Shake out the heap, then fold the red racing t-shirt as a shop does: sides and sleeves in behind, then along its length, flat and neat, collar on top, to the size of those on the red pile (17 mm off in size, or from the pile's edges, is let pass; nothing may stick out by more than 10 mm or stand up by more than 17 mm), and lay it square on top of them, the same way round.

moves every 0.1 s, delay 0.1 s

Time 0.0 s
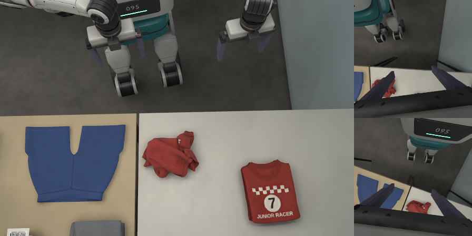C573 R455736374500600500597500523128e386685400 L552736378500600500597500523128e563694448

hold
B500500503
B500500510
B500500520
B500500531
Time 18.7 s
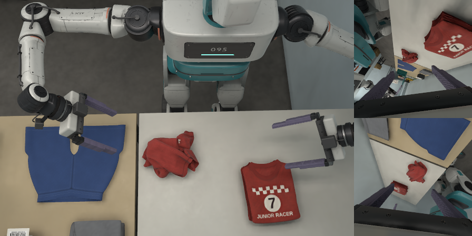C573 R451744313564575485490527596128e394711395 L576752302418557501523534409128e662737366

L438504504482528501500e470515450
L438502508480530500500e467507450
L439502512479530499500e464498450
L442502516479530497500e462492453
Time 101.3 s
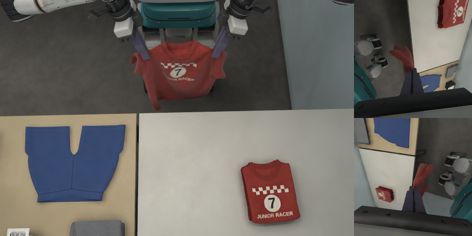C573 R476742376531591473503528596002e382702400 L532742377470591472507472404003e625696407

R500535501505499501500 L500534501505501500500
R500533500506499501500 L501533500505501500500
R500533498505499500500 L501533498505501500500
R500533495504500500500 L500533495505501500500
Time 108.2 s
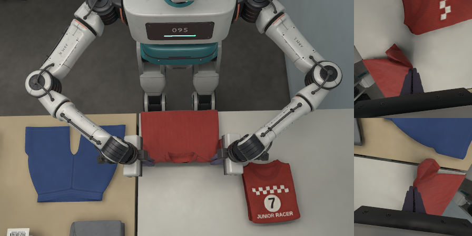C573 R477790295531595500499500600002e399724343 L533790296469595500501500400003e609718345

B509500500
B508500500
B508500500
B507500500
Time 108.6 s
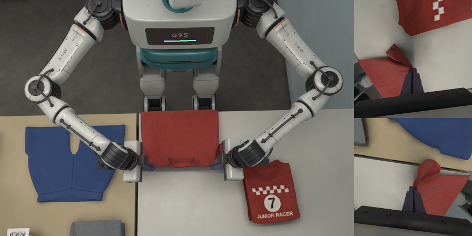C573 R477790291531595500499500600002e399724339 L533790292469595500501500400003e609718341

B507500500
B506500500
B505500500
B504500500
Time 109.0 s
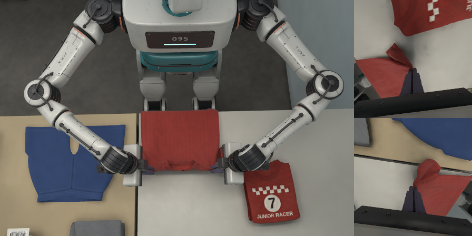C573 R477790288531595500499500600002e399724337 L533790289469595500501500400003e609718339

B503500500
B503500500
hold
hold
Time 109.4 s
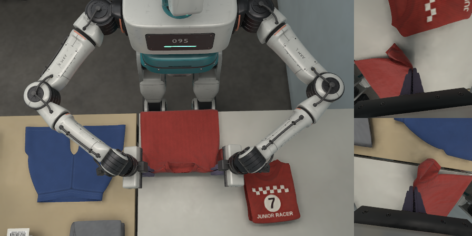C573 R477790286531595500499500600002e399724335 L533790287469595500501500400003e609718338

hold
hold
hold
hold
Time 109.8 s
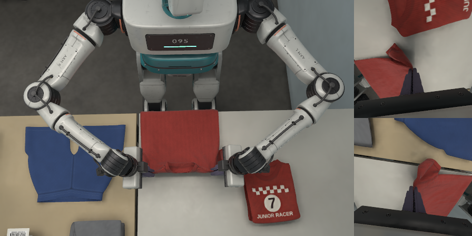C573 R477790286531595500499500600002e399724335 L533790287469595500501500400003e609718338

hold
hold
hold
hold
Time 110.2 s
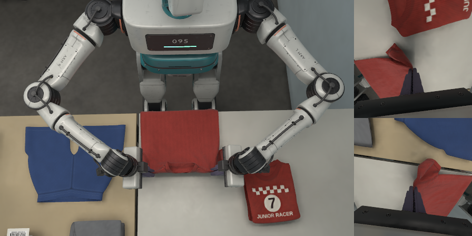C573 R477790286531595500499500600002e399724335 L533790287469595500501500400003e609718338

hold
hold
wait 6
R500501498501500500500 L500501498501500500500
R501503497502500500500 L501503497502500500500
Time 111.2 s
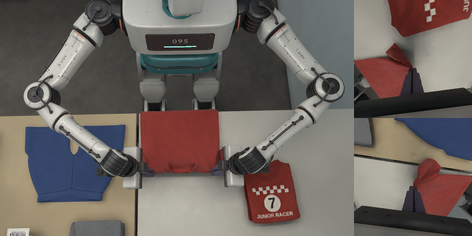C573 R477790286531595501499500600002e399725335 L533790287469595500501501400003e609719337

R502506495503499500500 L501506495503500500500
R502507493504499500500 L502507493504501500500
R502508492505499500500 L502508492504501500500
R502510491505499501500 L501510491505500500500
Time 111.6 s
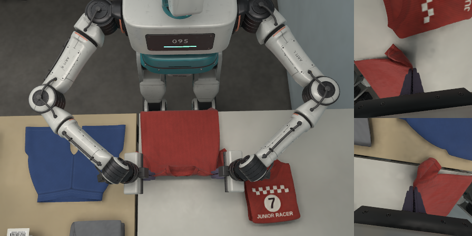C573 R478793283531595507497494600002e404726332 L534793284469595506500506400003e605720335

R501511491505499501500 L501511492505500500500
R500512493505499500500 L501511492505501500500
R500512493505499500500 L501512493505501500500
R500512493505499500500 L500512494505500500500
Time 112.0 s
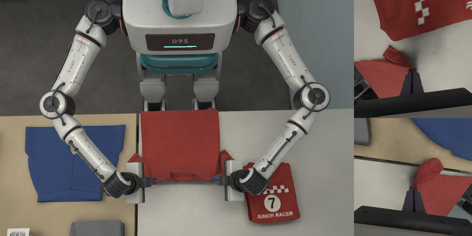C573 R478798280531594515496485599002e412729329 L534798281469594514499515401003e598724331

R501512493505499500500 L500512493504500500500
R500512494505499501500 L500512494505501500500
R500512495504500501500 L501512495504501500500
R500511496503500500500 L501511496503501499500
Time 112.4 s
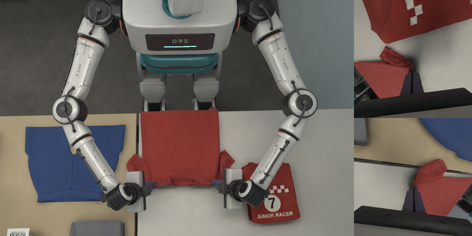C573 R478804277530593523495478597002e421731326 L534804278469592521498522402003e591728329

R500508497502500500500 L500508498503500500500
R500505498502500500500 L500505499502500500500
L500502499
hold
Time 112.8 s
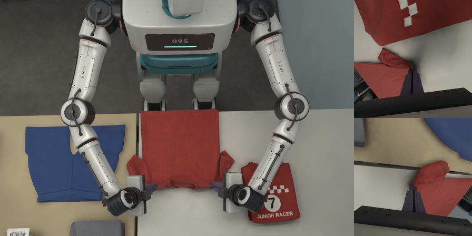C573 R478806276530592526494475597002e425732325 L534806277469592524498525403003e587729327

hold
R500500500
L500500499501500500500
hold
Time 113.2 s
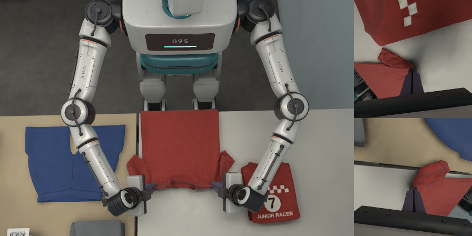C573 R478806276530592526494475597002e424732325 L534806277469592525498525403003e586729327

hold
hold
hold
hold
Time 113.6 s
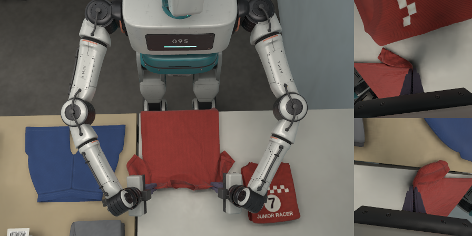C573 R478806276530592526494475597002e424732325 L534806277469592525498526403003e586729327

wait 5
R500500500501499500500
hold
R500500500500500500500
hold
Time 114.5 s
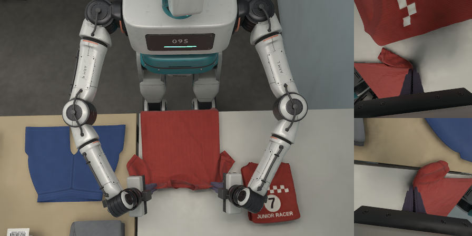C573 R478806276530592526494474596002e425732325 L534806277469592525498526403003e586729327

hold
hold
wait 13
R500500498499500500500 L500500498499500500500
R501501495498500500500 L501501496498500500500
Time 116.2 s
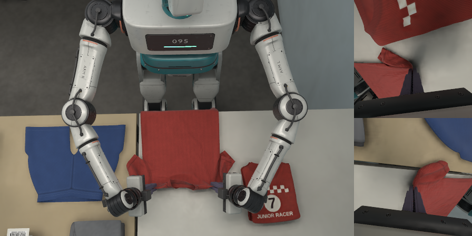C573 R478806276530592526494475597002e425732325 L534806277469592524498525403003e586729327

R501501492497501500500 L501502493497500500500
R501502490496501500500 L501502490496499500500
R500503488495501500500 L501502488495499500500
R501503487495501500500 L501502487495499500500
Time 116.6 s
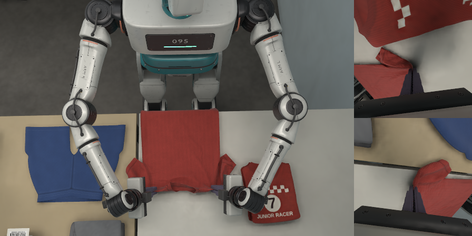C573 R478807272530593520495481598002e426733325 L534807273469593519499519402003e586729327

R501502488495500500500 L501503487495499500500
R501502489495500500500 L500503489495499500500
R501502492497501500500 L500502491
R501501495498501500500 L501501494498500500500
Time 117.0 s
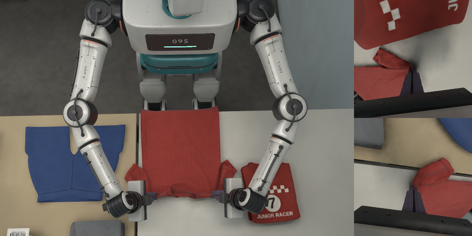C573 R479808267531594514496487599002e427733325 L535808268469594512500513401003e585730327

R500501497
hold
hold
hold
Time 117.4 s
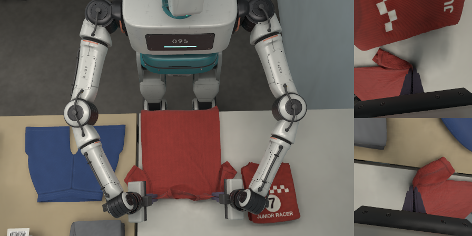C573 R479808266531594513496488599002e427733325 L535808267469594511500512401003e586730327

hold
hold
hold
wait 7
R500501498499500500500 L500500497499500499500e499496500
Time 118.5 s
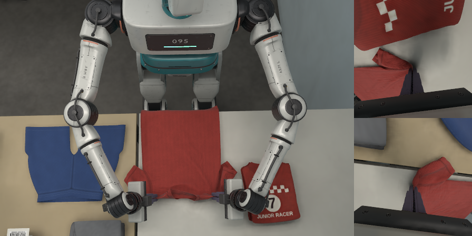C573 R479808266531594513496488599002e427733325 L535808267469594512500512401003e586730327

R500501495498500500500 L500501495498499499500e500497500
R500501492496500501500 L500501492496499499500e501499500
R501501489495501501500 L501501489495499499500e501499500
R501501487494501501500 L500500487495499499500e498498499
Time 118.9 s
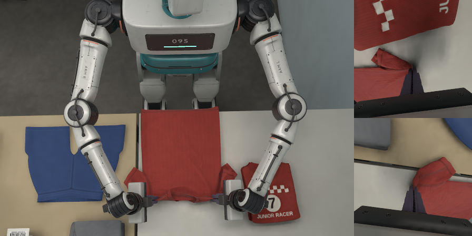C573 R479808263530595508497493600002e427732325 L535808264470595506501507400003e585729327

R500501485494501501500 L500501486494499499500e499498499
R500501485494501501500 L500501485493499499500
R501502485493501500500 L501502485493499499500
R500502487494501500500 L501502487494499499500
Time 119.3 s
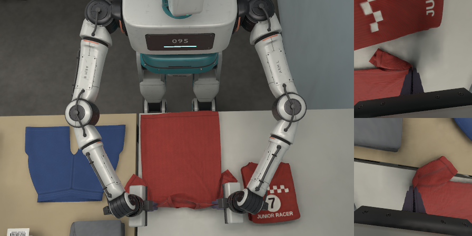C573 R479809257529596498498502600002e428732325 L535809258471596497503498400003e585728327

R500501489495501501500 L500502489495500499500
R500501491496501501500 L500501491496500499500
R500501494497500500500 L500501494497499500500
R500501497498500500500 L500501496
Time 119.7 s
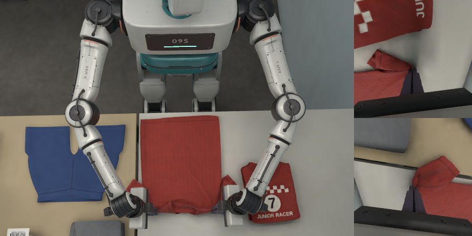C573 R479809253528596492499508600002e428732325 L535809254472596491503491400003e585728327

L501501499
hold
R500501499
hold
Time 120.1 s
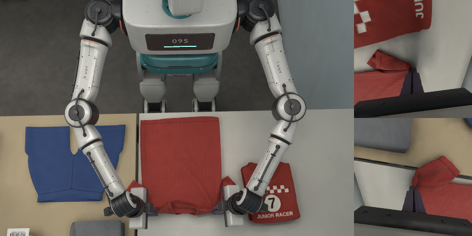C573 R479809252528596492499509600002e428732325 L535809254472596490504491400003e585729327

hold
R500501500
R500501500500500500511 L500500500500500499511
hold
hold
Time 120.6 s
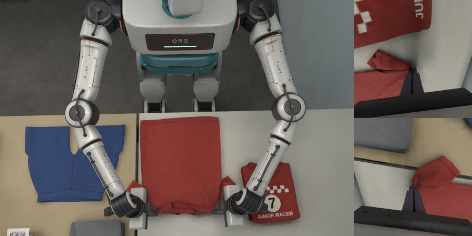C573 R479809252528596492499509600004e428732325 L535809254473596490503491400003e585728327

hold
hold
hold
R500500499500500500506 L500501499500500500506
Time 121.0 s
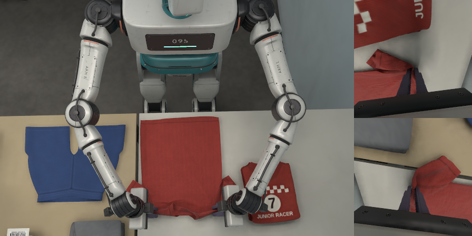C573 R479809252528596492499509600013e428732325 L535809254473596490503491400014e585728327

R500500494497500500500e499497499 L500501493497500500500
R501500488494501500504e499497498 L500500488494500500504
R501499483493501500500 L500499484493499500500
R500499481492501499500 L501499481492498500500
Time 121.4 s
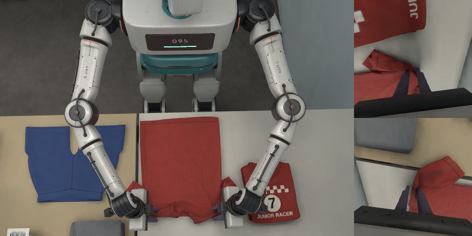C573 R479809248527595485500516599024e428732324 L535809249473595484504484401024e584729327

R500499481491501499500 L500499481491499500500
R500497484491501500505 L500497484491499500505
R500494491494501501500 L501494490
R500490497498501501505 L501490497498500499505
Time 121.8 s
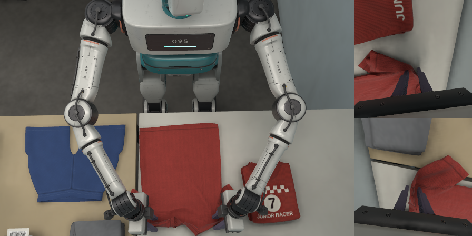C573 R479807241527593474502527596029e426732325 L535807242473593473506473404029e585729327

R501483499500500501500 L499483500499500498500
R500477500500500502504 L500477500500499497504e502483499
R499473501501501504500 L500473500502499496500e496479497
R499470502502501505503 L500470502503500495503
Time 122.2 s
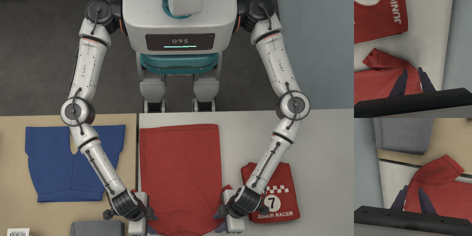C573 R479798241523594474501527596038e426726324 L535798242478594473505473404038e586722326

R500469504503500506500 L501470504503500494500
R499469506504500507503 L502469506504500494503
R497470509504501507500 L503470509504499494500
R495471511504501506503e504478498 L503470511504499494503e498491500
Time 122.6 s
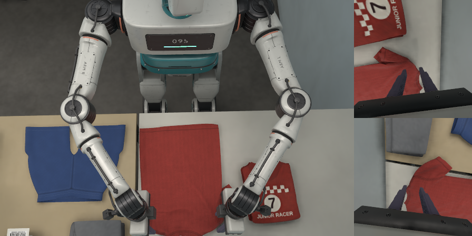C573 R478784244514597478500522598044e429718322 L536784245487597478504478403044e583714325

R495471513504500506500 L504471514504500493500e497480500
R495471514504500507500 L505472515504500493500e497472501
R495474515503500506500 L505473515504499494500e498478502
R495479514503500505503 L505479514504500496503
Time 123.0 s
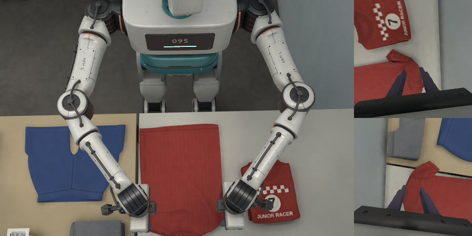C573 R476771250505598483498517599047e429709322 L538771251496598483503483401047e583705325

R495484511503500504500 L504484510503500497500
R497489507502500503500 L503489507502500497500
R499495504 L501495504
hold
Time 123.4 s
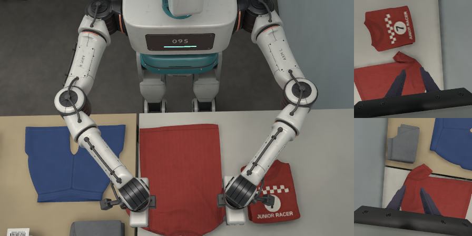C573 R475766254500599486498514599050e429706323 L539766255500599486502486401050e583702326

L500500500
hold
R500500500500501500500 L500500501500499500500
R499502500500503500500 L500501502500498500500
R497503500500505500500 L500503504501496500494
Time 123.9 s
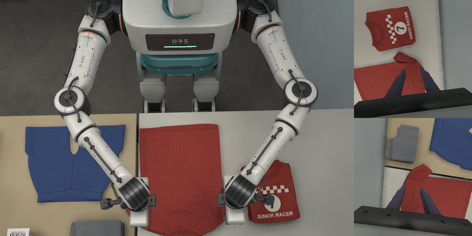C573 R474766254500599486499514599050e429706323 L540766255500599486503486401050e583702326

R496505501501508499500 L499505506501494501500
R495507501501511499497 L498507509501492501489
R494509502501514499500 L499509510502490501500
R493510502501516499500 L500511511502489501495
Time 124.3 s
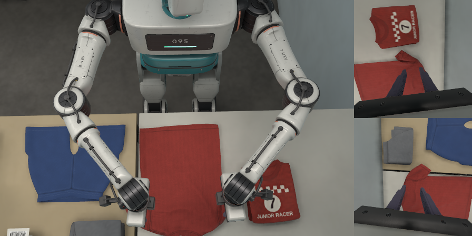C573 R473769254499599487513513598050e428707323 L539769258501599488513488402039e585703326

R492511502501517499500 L499513511502489501500
R492510502501517499500 L499513511502489501494
R492510502501516499500 L499513510502488501500e503501501
R493510502502516499500e498502501 L499513510502488501495
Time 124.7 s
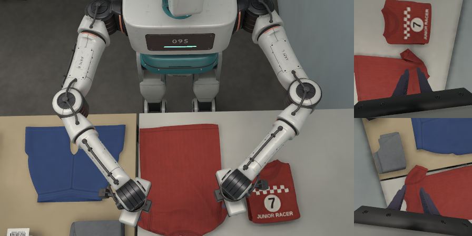C573 R469773255498599489538511592047e426710323 L539774263501600491530491405028e587704327

R493510502502516499497e499502500 L499514509502489501500
R493509501501516499500e498503500 L499515508502489500495
R492511502501517499500 L499515508502489500500
R492510502501517498500 L498516508502489501494
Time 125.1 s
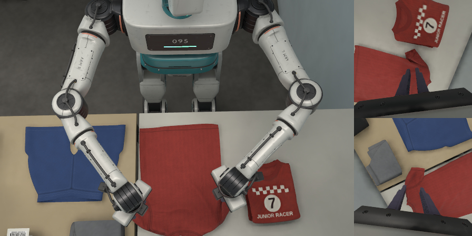C573 R466778256497600492560508579046e425711323 L538781267502600494547494412018e587706327

R493510502501516499500 L499516507502488501500
R493510502501516499497 L499516506502488501497
R493510502501516499500 L499517505502489501500
R493510502501516499500 L499517505502489501493
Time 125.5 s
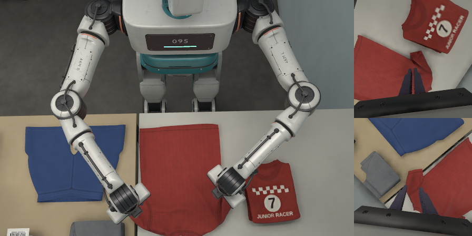C573 R463782257497600494579506561041e423714323 L538788270501600497562497422007e588710326

R493510502501516499500 L499517504502489501500
R492510501502517499500 L500518503501489501500
R492509501502517498500 L499519503501490501500
R494510502501516498497e495501501 L499519503501493500500
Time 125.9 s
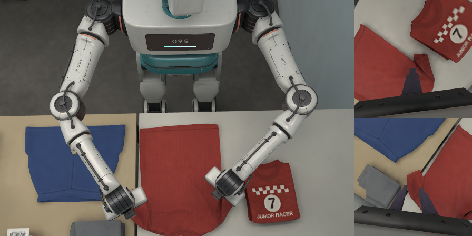C573 R459787257498600497592503539041e422717324 L537796272500600500575500434000e588715326

R493510502501516499500e495500501 L499520502500494500500e497508500
R492509502501516499496e496506501 L500521502500495500500
R493509502501514499500e497506500 L500519501500495500500
R494509502501512500500 L499518501500496500500
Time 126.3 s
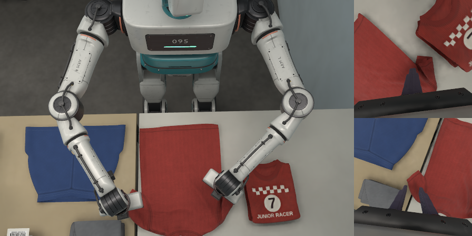C573 R456791258500600499599500515041e420718324 L537805273500600500580500441000e586719326

R496505501500510500500 L499513500499497500500
R498503501500507499500 L499509500499498500500
R499502500
hold
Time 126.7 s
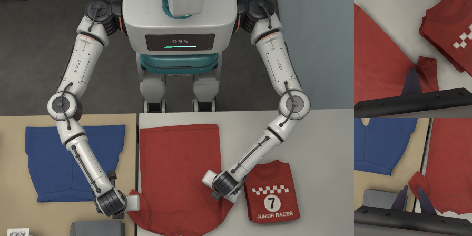C573 R454794259500600500600500502037e419719325 L537810273500600500583500444000e586721326

hold
hold
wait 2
L502499499
L504497497
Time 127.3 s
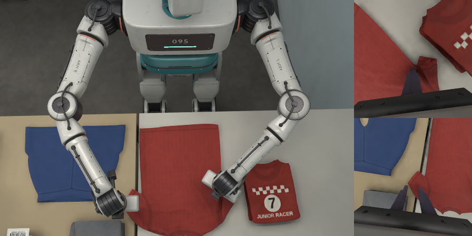C573 R454794259500600500600500502037e419719325 L537810273500600500583500444000e586721326

L506496495
L508497494
L511499492
L513500490
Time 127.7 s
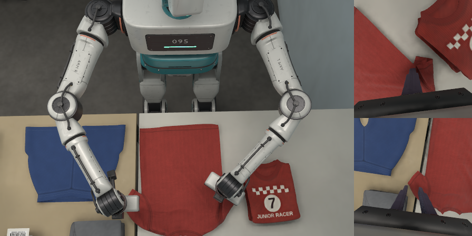C573 R454794259500600500600500502037e419719325 L541809270500600500583500444000e587721326

L514500489
L515500489
L514500489
L514500489
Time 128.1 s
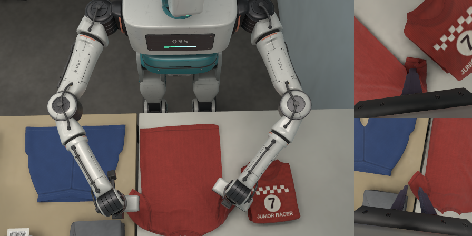C573 R454794259500600500600500502037e419719325 L547809265500600500583500444000e587722326

L514500487
L515499485500500500500
L514498486
L512498487
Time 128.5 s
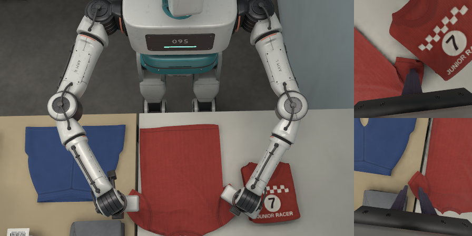C573 R454794259500600500600500502037e419719325 L554808259500600500583500444000e584723326

L508497490
L504494495
L501489498
L498484500e502488499
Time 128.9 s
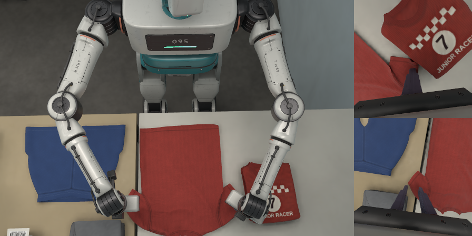C573 R454794259500600500600500502037e419719325 L556805256500600500583500444000e582723325

L497481500
L496481501500499500510
L495483502500498500507
L495484502500497500509
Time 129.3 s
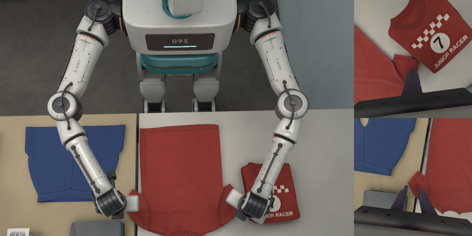C573 R454794259500600500600500502037e419719325 L554797257500600499584500445000e584717325

L494485504500496500500
L493486506501495500512
L492487506501495500500
L491487507500496500516
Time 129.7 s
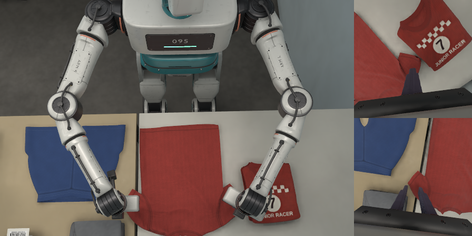C573 R454794259500600500600500502037e419719325 L551791259500600500587500451003e585714325

L491487509500496500500
L490488509500496500503
L490490509500496500500
L491492509500496500500e502490501
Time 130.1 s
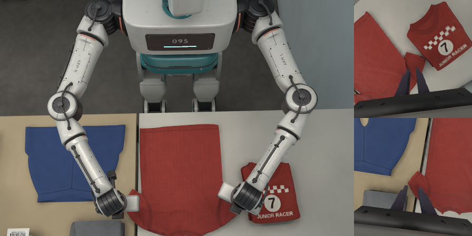C573 R454794259500600500600500502037e419719325 L547786263500600499590499457019e587711326

L493494507e501491501
L495496505501499501500e500496500
L498498502501499501500
hold
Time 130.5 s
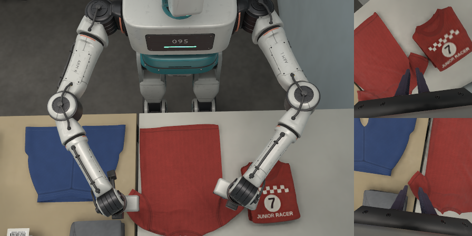C573 R454793259500600500600500502037e419719325 L544784265500600500591500460019e587708326

L500500500
hold
L499500501500500500503
L495500504500499500500
L490500509500498500500
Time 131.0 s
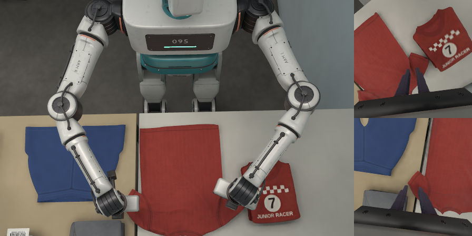C573 R454794259500600500600500502037e419719325 L543784266500600500592500460019e587708326

L483500515500497500500
L477500520500496500504
L472500524500496500500
L469500526500495500500
